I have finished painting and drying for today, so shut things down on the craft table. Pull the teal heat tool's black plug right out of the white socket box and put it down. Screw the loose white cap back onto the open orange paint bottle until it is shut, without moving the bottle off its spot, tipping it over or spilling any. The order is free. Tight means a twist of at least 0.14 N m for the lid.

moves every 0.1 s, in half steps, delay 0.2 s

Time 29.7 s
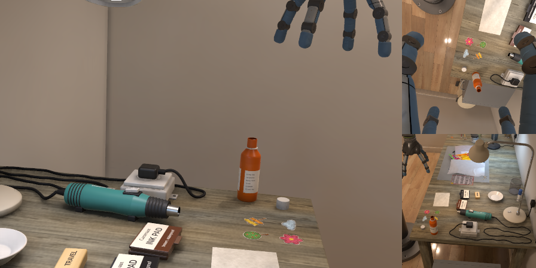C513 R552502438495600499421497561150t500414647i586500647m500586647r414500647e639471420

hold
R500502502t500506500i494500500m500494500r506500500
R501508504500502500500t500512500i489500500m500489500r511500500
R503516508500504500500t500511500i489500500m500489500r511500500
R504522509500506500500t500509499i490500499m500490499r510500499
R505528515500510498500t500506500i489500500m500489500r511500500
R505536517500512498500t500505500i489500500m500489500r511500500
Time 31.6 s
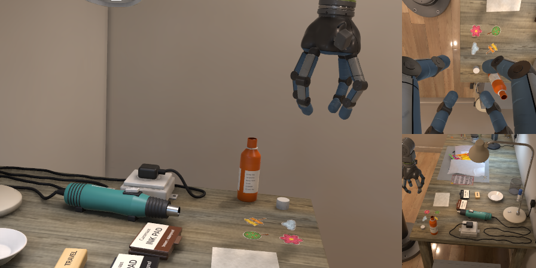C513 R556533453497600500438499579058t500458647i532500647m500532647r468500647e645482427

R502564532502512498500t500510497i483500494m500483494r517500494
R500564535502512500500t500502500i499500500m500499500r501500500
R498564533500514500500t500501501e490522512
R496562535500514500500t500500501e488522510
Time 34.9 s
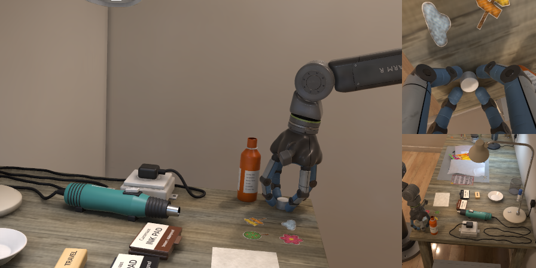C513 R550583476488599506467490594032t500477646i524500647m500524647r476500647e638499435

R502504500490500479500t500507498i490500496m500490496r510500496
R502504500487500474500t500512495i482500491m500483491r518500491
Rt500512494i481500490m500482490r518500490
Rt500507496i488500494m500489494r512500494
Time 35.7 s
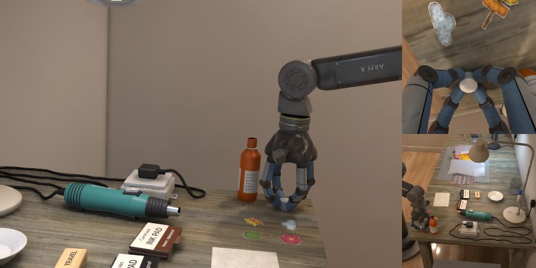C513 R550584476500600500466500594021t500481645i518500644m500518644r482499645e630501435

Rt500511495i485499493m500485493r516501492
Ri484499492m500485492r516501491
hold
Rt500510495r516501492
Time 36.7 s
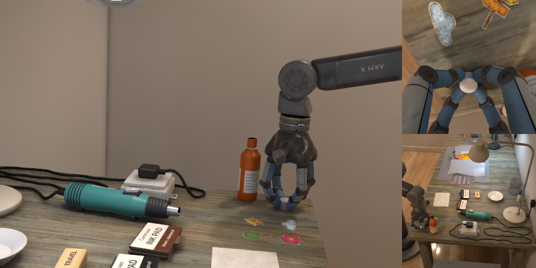C513 R551584476500600500466500594020t500481645i518500644m500517644r482500644e630501435

R490416502512494508500
R489392504517492513500e527438479
R485378505519490513500
R477372508521490515500
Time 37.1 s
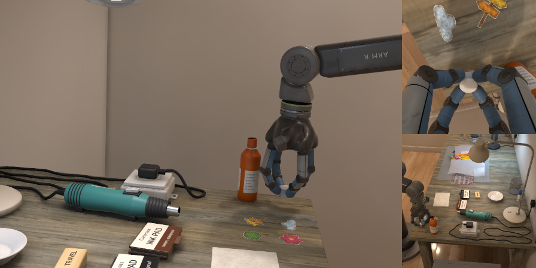C513 R550575476498600504465496593020t500481645i518500644m500517644r482500644e632497434

R465376510521490513500
R453394512521490513500
R448418513519490513500
R451446511517492513500
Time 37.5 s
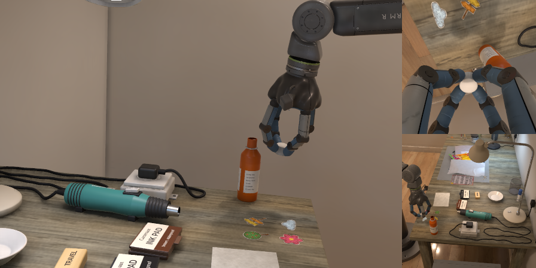C513 R545553478489598515460481590020t500481645i518500644m500517644r482500644e635486430

R463468509514494512500
R476484504
R490496502505498503500
hold
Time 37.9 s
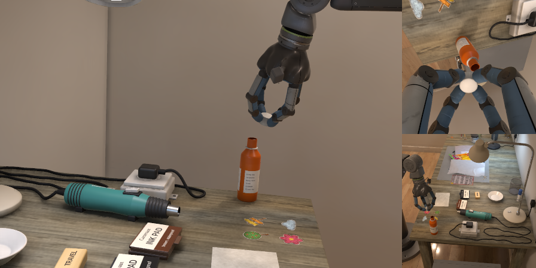C513 R537541480480595525457469585020t500481645i518500644m500517644r482500644e633483428

hold
hold
R499514504e496500499
R495526509
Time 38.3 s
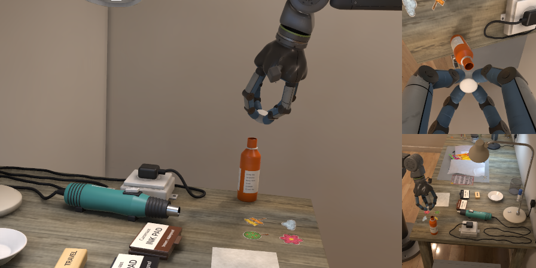C513 R535540481479594527457466584020t500481645i518500644m500517644r482500644e633483428

R492540512
R490542512
R492538512t500511494
R495530509
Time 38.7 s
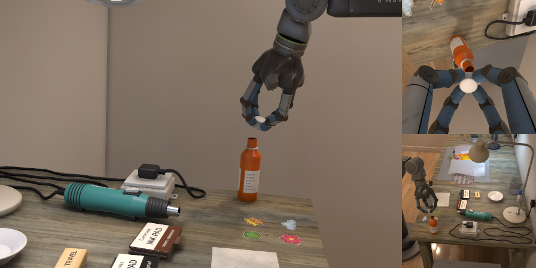C513 R534545482479594527457467584020t500481645i518500644m500517644r482500644e632483428

R497520505
R496512503
R495506505500500498500
R495504507495500497500
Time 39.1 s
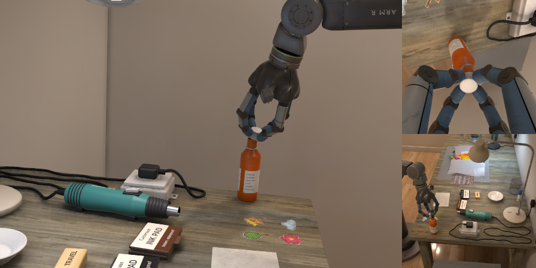C513 R533550483479594527457467584020t500481644i518500644m500517644r482500644e630487430

R495504507488500490500
R495504509481500485500
R493504507474500480500
R493506507471500477500
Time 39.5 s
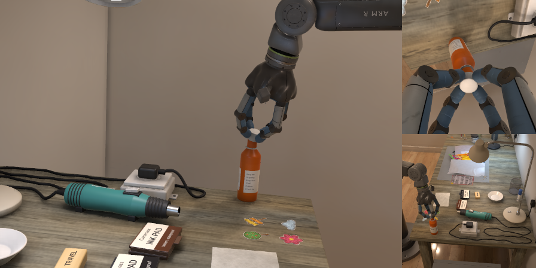C513 R533551484484596521455474586020t500481644i518500644m500517644r482500644e625489431

R495506505471500477500
R494508503474500478500
R498510502483500485500
R498512500
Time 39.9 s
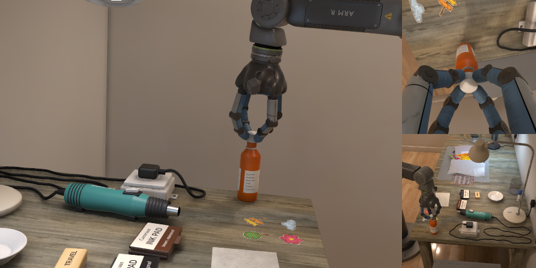C513 R532552485497600503453496588020t500482644i518500644m500517644r482500644e608497430

R502508502
hold
Ri485498493m498487494r516502492
hold
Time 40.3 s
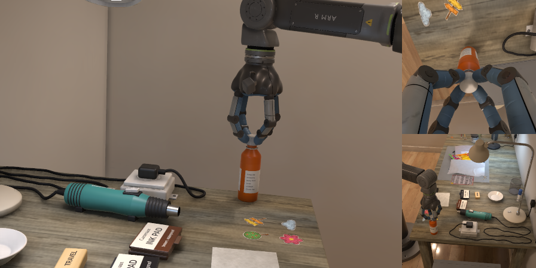C513 R532554485501600500453500588020t500482644i518500644m500517644r482500644e603499429

hold
R500516500500514500500
R500530500500532500500
R500532500500570500500
R500530502500602500500t500510495i485501492m500485492r516499492e504500501
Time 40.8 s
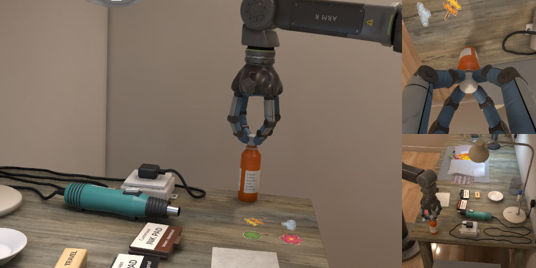C513 R532554485500600500457500590020t500482644i517500644m500518644r482500644e604499429

R502528502500624500500e502498500
R502528502500630500500e500498500
R502528500500632500500e502500502
R502528500498632500500
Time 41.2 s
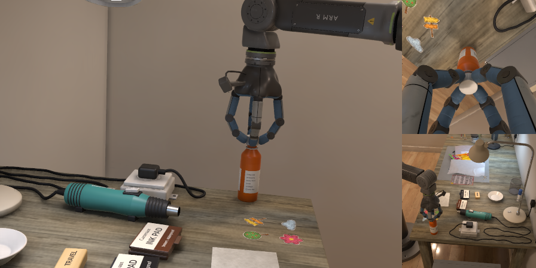C513 R532555485500600501516499599019t500481644i517498643m501517643r482501644e604498429

R502528500498634500500
R502528500498634500500e500500500
R502528500500634498500e498496498
R502528500500632498500e497496496
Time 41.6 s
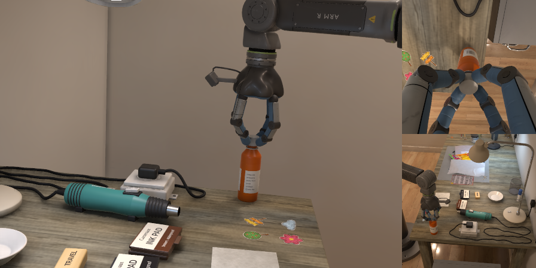C513 R532555485499600500583501556019t500482644i517499643m501517643r482501643e604497428

R502528500500632498500e498500498
R502528500500632498500e498500500
R500528498500632498500e498500498
R500528498500632498500e498498498
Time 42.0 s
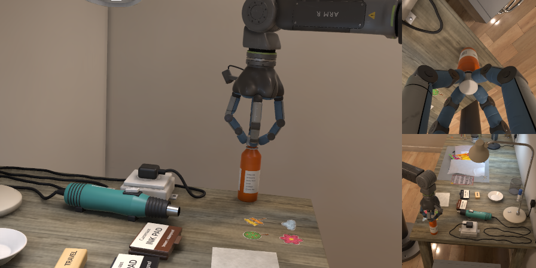C513 R532555485500600500598500479019t500482644i517499643m501517643r482501644e604495427

R500528498498632500500e498498498
R500528498498634500500e496500499
R500528500498634500500e496500499
R500528498500634498500e493500497
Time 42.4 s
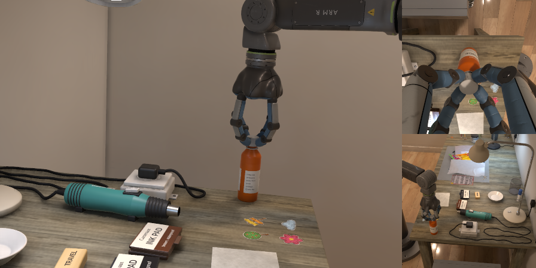C513 R532555485499600500543501410020t500482644i517499643m501517643r482501643e603493426

R500528498500632498500e493500497
R500528498498632498500e491502497
R500528500498630500500e496508503
R500528500498628500500
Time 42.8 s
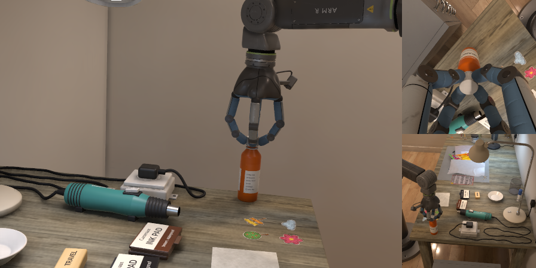C513 R532555485500600501464501407020t500482644i517499643m501517643r483501643e602491425

R500528500498626500500
R500528500498624498500
R500528500498592498500e499516506
R500526498500550498500
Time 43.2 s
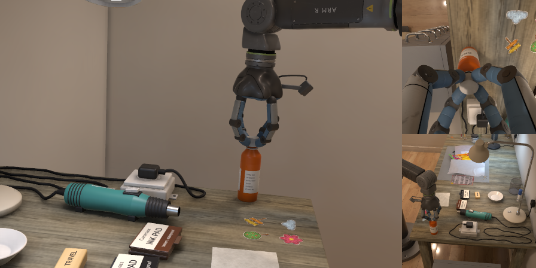C513 R532555485499600501413500450019t500482644i518497643m502517643r483502643e602491425

hold
hold
hold
R500520498t500506498i490502497m498491497r508498497
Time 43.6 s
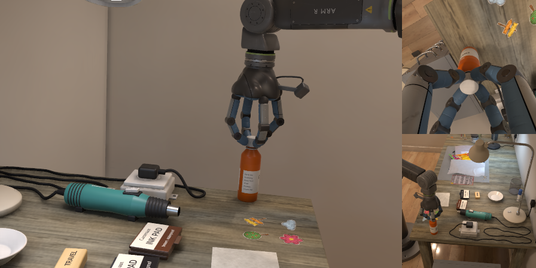C513 R532555485500600501402500479019t500482644i518496643m504517643r484504643e602492425

R500516498t500501500i498500500m500498500r502500500
R500510498t500499500i501500500m500501500r499500500e503512508
R500506500498502500500t500499500m500501500r499500500
R502502500t500498500i502501500m499502500r498500500
R500494500t500498500i502501500m499502500r498499500
R500484500502498500500t500491500i509502501m498510501r490498501
R498472500504494501500t500490501i510503502m497511502r487497502
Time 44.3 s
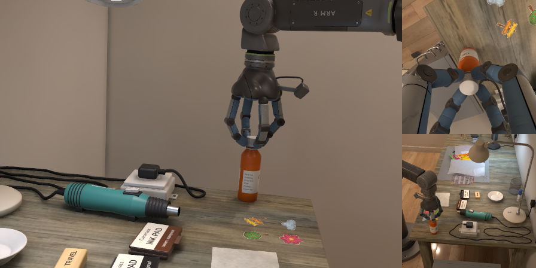C513 R532556485500600500402500480024t500479644i520496643m504519643r481504643e602493426

R494456499509484505500t500492502i509503503m497510503r489497503
R483446497512474510500t500496502i506502502m498506502
R453454496516466511500t500498501m499504501r497499501
R420472494519464513500i502501500
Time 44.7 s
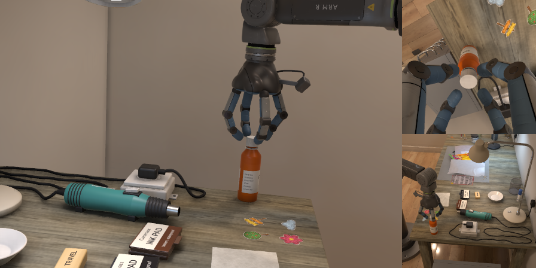C513 R532551485499600502403500476043t500470645i529498645m501529645r470501645e603491426

R391494491519462513500t500499500
R385506492519462513500
R381520493519462513500
R381528493519464515500
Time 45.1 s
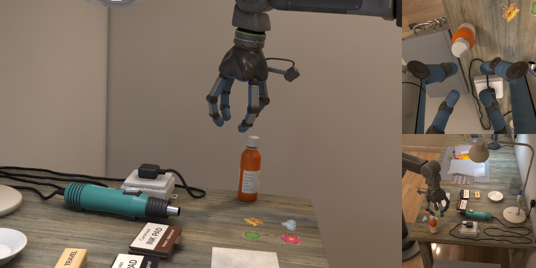C513 R519545484490599512411496456049t500468646i533500646m500533646r468500646e600490423

R385538492521464515500
R393546495521462517500
R410548496521462515500
R426546497519464513500e480526491
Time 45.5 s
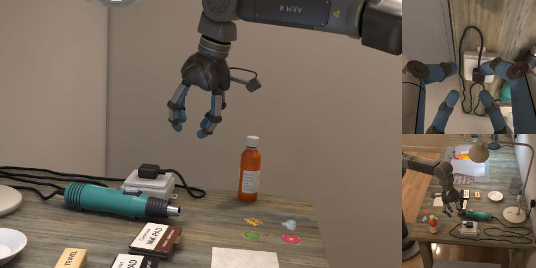C513 R498549483479596519424496436050t500467646i533500646m500533646r468500646e586500418

R447536497516470511500
R465526498512478508500
R482514501507488505500
hold
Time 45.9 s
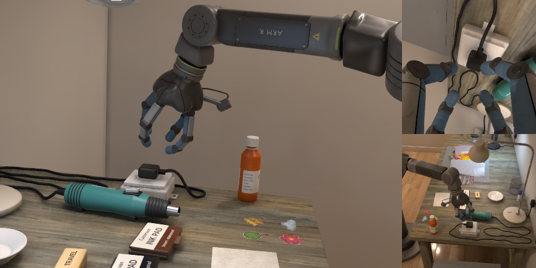C513 R483558482465591524442499419050t500467646i533500646m500533646r467500646e580506416

R498502500
hold
hold
R500516502500498500500
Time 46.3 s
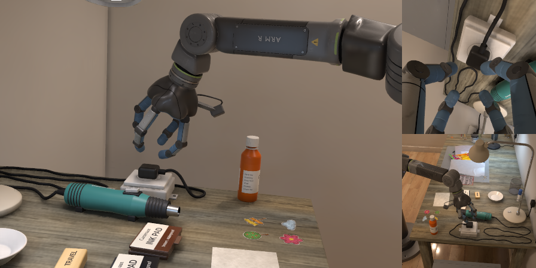C513 R481559482463590525445500417050t500467646i533500646m500533646r467500646e580506416

R500532502
R500552502
R500554500
R500550500
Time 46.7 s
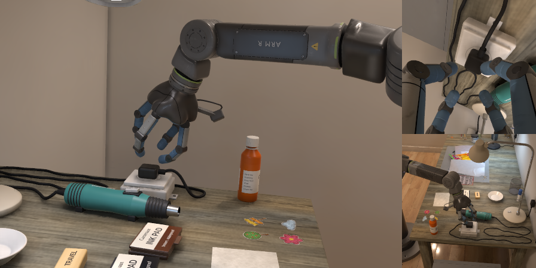C513 R481563482463590524446500416050t500467646i533500646m500533646r467500646e581507417

R500540500500498500500
R500522502
hold
hold
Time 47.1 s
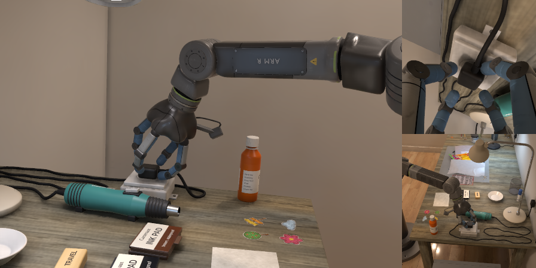C513 R481571483463590524446500416050t500467646i533500646m500533646r467500646e581511418

Rt500502500i499500500m500498500r502500500
Rt500508500i493500500m500493500r508500500
Rt500511500i489500500m500489500r511500500
Rt500503500i498500500m500498500r502500500
Rt500505497i490500496m500492496r508500496
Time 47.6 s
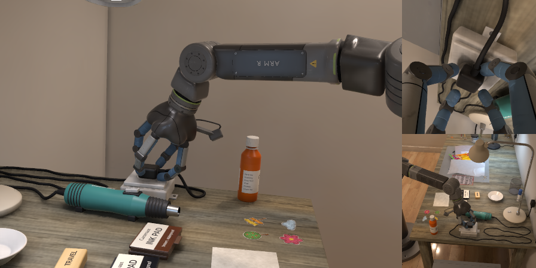C513 R481572483463590524446500416041t500472647i529500646m500529646r472500647e581511418

Rt500513493i480499490m500482491r518500491
Rt500518491i474499487m500476488r523500488
Ri473499486m500478489r519500490
Rr513500494
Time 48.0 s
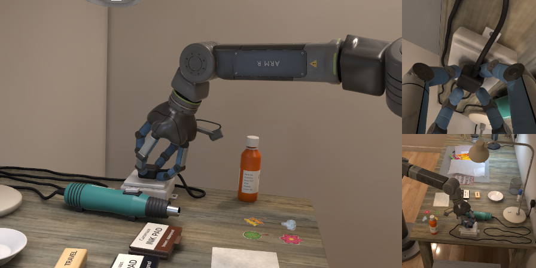C513 R481572483463590524446500416035t500474646i528500646m501525645r479500644e581511418

Rt500517491r505500499
Rr501499501
Ri473500486m501479489
R498498500500502500500
R498488500m502479489r500499502
R498476500
R498462500t501518491m503479489r499499503
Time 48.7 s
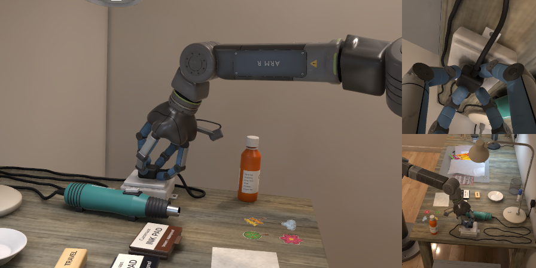C513 R481572483463590524447500415034t500474646i528500646m501524645r486500639e581511418

R498448500
R500438500t500516492i476501488m497479489r509500494
R500448502
R502476500t500519491i476498488m499478489r514501492
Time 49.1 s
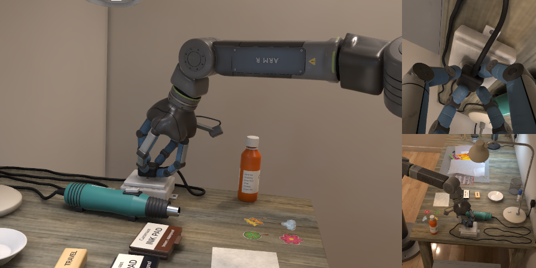C513 R481566483462590524446500416032t500475646i526501645m502523644r486499642e581509417

R500490500
Rr509500496
hold
hold
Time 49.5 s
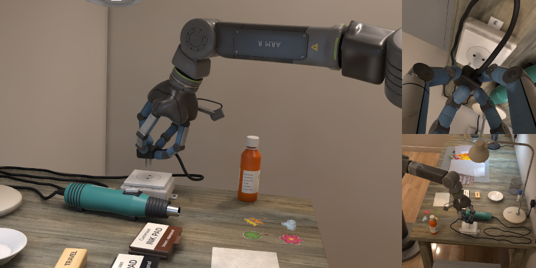C513 R481561483463590524446500416031t500475646i523504644m498522644r491500637e580508417

R506500497500494500500
R509500494500486498500
R516498489500476498500
R522500484499466496500
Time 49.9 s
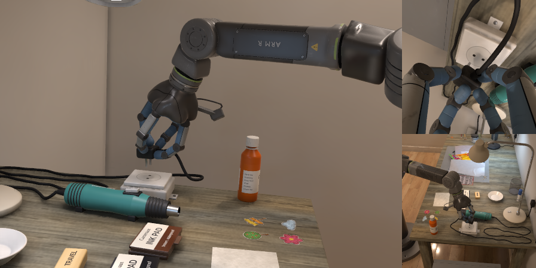C513 R481561482462590524447500415031t500474646i522504644m498522644r493500636e582507418

R531500482501460496500e546476530
R535502478499456496500
R538500475499456496500
R540500473499458496500
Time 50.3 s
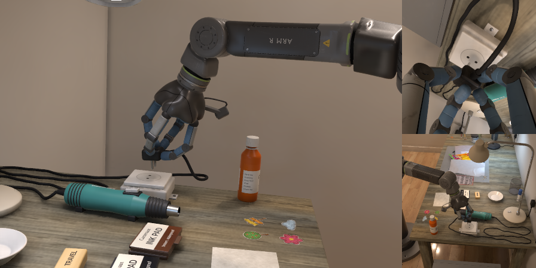C513 R484561480461590517463501407031t500474646i522504644m498522644r493500636e587505421

R541500470499458494500
R541504470499458494500
R540510473499456494500
R538518475499456496500
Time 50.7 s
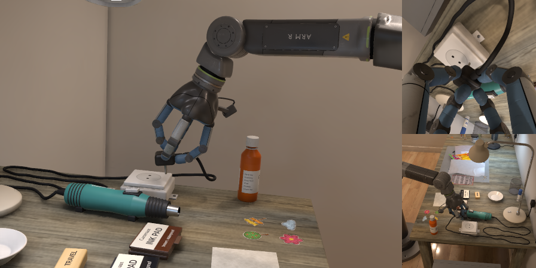C513 R491562475460591506489502401031t500474646i522504644m498522644r493500636e597502426

R531530480499456496500
R522538486499458496500
R511542492499458494500
R506540497499458494500
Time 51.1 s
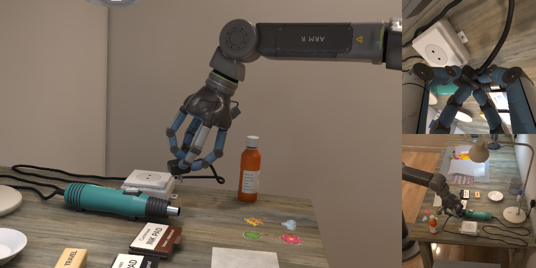C513 R498564470462592495516502401031t500474646i522504644m498522644r493500636e603503430

R500534498499462496500
R500528500499468496500
R500522500500480498500
R500518500
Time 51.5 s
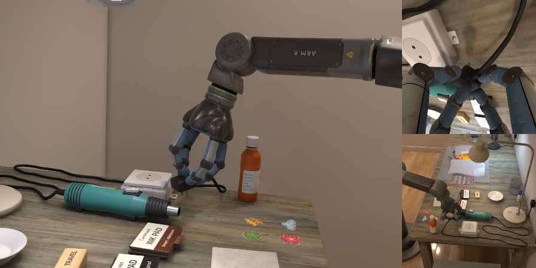C513 R500572468468594485543500410031t500474646i522505644m498522644r493500636e596512428

R500514502
R500512500
hold
hold
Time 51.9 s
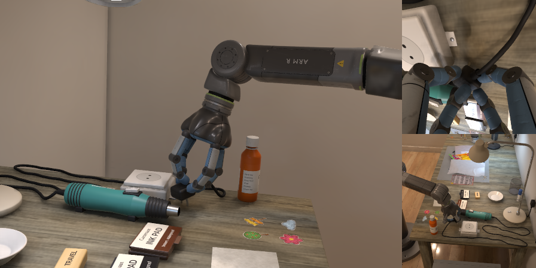C513 R500576469470594483549500413031t500474646i522505644m497522644r493500636e594514428

R500500500500498500500
hold
hold
hold
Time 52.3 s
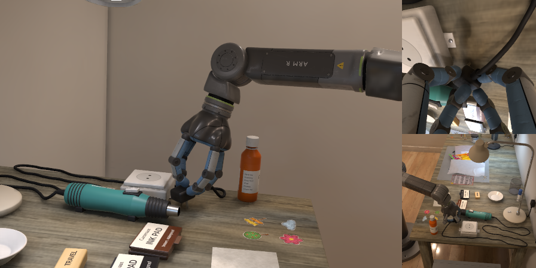C513 R500576469470594483550500413031t500474646i522505644m497522644r493500636e594514428

Ri479497489r505500499
Rt500513494i486497493m503486493r497500503
Rt500500499i501497500m503501500r483500509
Rt500491501i512497502m503512502r472500510
Rt500490501i515497503m502514502r471500509
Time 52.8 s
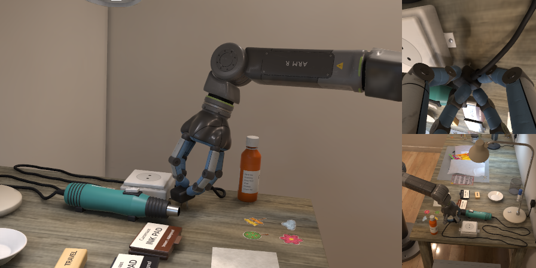C513 R500576468470594483550500413032t500474646i522505644m497522645r493500636e594514428

Rt500491501i514496502m501512502r483500504
Rt500497500i506497501m500506501r494500501
Ri501498500m500502500
hold
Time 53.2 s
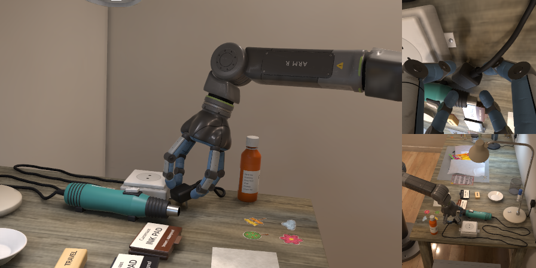C513 R500576468470594482550500413056t500463647i537500647m500535647r464500647e594514428

hold
R500496500
R500490500
R500482500502500500500e502482498
R500474500507502503500
R500468500511502506500
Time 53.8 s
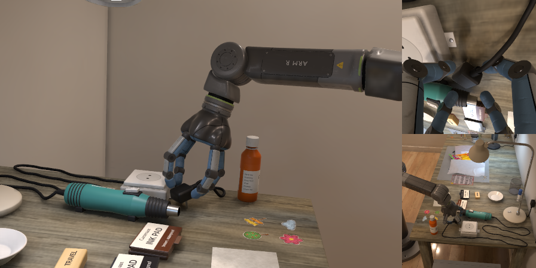C513 R500575468470594483550500413056t500464646i536500647m500536647r465500647e594513427

R500460500521506513500
R502452498531506517500
R503438495538508520500
R503428495538508522500
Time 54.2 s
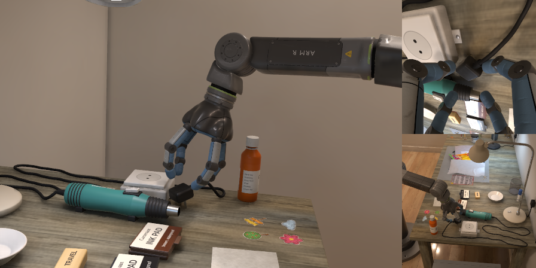C513 R500570469467594489548507413056t500464646i536500647m500536647r465500647e600508429

R501418496539508524500e565408486
R501416496539508524500
R501418496540508521500
R503426495540508521500
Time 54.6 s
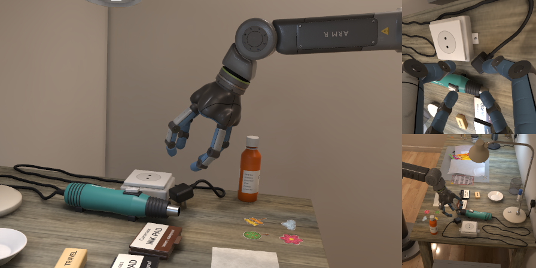C513 R500556469453587516540537416056t500464646i536500647m500536647r465500647e616489429

R501438496540508521500
R501450496538508522500
R499466496532506519500
R502476498525504514500
